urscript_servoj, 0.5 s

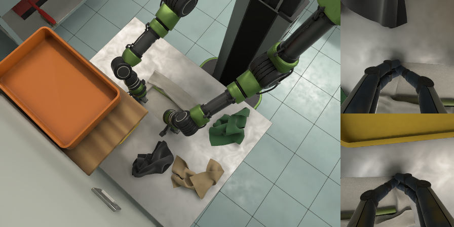R joints 7 8 61 39 -78 71, 478 -208 837, 0 -2 -100, 0 -100 2, 0, tips 0 -6 145, 12 3 146, -12 4 147. L joints -21 14 54 43 -59 91, 480 1 837, 0 2 -100, 0 -100 -2, 0, tips 0 4 144, 12 -2 146, -12 0 145. Torso joints 842. Base. Camera 729 210 2141, -21 -19 -96, -66 75 0
servoj([0.1305, 0.1473, 1.0622, 0.6841, -1.3682, 1.2377]) # right
rq_move(255) # right
set_thumb([0.000, -0.006, 0.145]) # right
set_index([0.012, 0.003, 0.146]) # right
set_middle([-0.012, 0.004, 0.147]) # right
servoj([-0.3693, 0.2390, 0.9356, 0.7442, -1.0302, 1.5905]) # left
rq_move(255) # left
set_thumb([0.000, 0.004, 0.144]) # left
set_index([0.012, -0.002, 0.146]) # left
set_middle([-0.012, 0.000, 0.145]) # left
set_torso([0.842])
set_base([0.000, 0.000, 0.0000])

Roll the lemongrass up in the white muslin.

servoj([0.1310, 0.1292, 1.1091, 0.6783, -1.3919, 1.2571]) # right
set_thumb([0.000, 0.019, 0.130]) # right
set_index([0.012, -0.016, 0.136]) # right
set_middle([-0.012, -0.016, 0.136]) # right
servoj([-0.3709, 0.2178, 0.9915, 0.7269, -1.0563, 1.6214]) # left
set_thumb([0.000, -0.019, 0.130]) # left
set_index([0.012, 0.015, 0.136]) # left
set_middle([-0.012, 0.017, 0.136]) # left
